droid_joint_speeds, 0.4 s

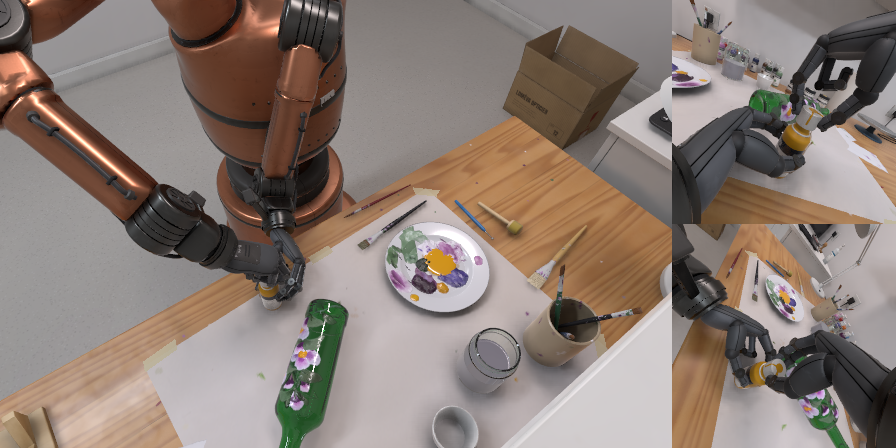R joints 60 67 47 91 -45 31 -62, 494 -275 852, 0 0 -100, 53 85 0, 18, tips 13 24 104, 20 55 105, 5 54 105, -8 37 47. L joints -34 112 0 64 15 -67 60, 492 -272 798, 45 -85 -26, -88 -47 0, 28, tips 13 -19 104, 20 -59 105, 6 -60 105, -8 -36 47. Torso joints 203. Camera 841 -376 1490, -47 33 -82, 57 82 0

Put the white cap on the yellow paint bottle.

[-0.40, -0.40, -0.76, 0.41, 0.02, -1.06, 1.05, 0.96, 0.000, 0.000, 0.000, 0.000, 0.000, 0.000, 0.000, 0.000, 0.000, 0.000, 0.000, 0.000, 0.00, 0.00, 0.00, 0.00, 0.00, 0.00, 0.00, 0.83, 0.000, 0.000, 0.000, 0.000, 0.000, 0.000, 0.000, 0.000, 0.000, 0.000, 0.000, 0.000, 0.000]
